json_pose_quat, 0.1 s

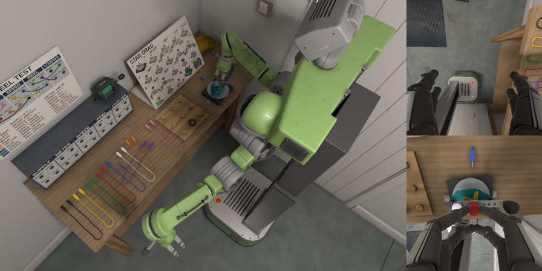R 445 -218 131, 0 0 -100, -6 -100 0, 16, tips 19 -16 146, 18 16 146, -18 5 142, -18 -6 142. L 150 567 190, 1 -1 -100, 100 0 1, 126, tips 18 74 147, 18 -74 147, -18 -74 147, -18 74 147. Base. Camera -26 639 1309, 26 -39 -88, -79 -62 4
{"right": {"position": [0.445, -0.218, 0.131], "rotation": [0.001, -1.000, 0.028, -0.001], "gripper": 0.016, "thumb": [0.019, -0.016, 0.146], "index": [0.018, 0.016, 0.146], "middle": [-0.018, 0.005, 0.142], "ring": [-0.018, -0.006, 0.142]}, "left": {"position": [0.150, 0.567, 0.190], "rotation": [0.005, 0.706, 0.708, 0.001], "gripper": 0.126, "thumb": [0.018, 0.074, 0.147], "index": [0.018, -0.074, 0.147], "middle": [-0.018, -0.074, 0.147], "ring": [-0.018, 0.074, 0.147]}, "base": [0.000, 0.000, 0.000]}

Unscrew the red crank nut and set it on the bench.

{"right": {"position": [0.446, -0.219, 0.133], "rotation": [0.000, -1.000, -0.016, -0.001], "gripper": 0.001, "thumb": [0.018, 0.001, 0.139], "index": [0.018, -0.008, 0.135], "middle": [-0.018, -0.007, 0.136], "ring": [-0.018, 0.007, 0.136]}, "left": {"position": [0.151, 0.567, 0.190]}}
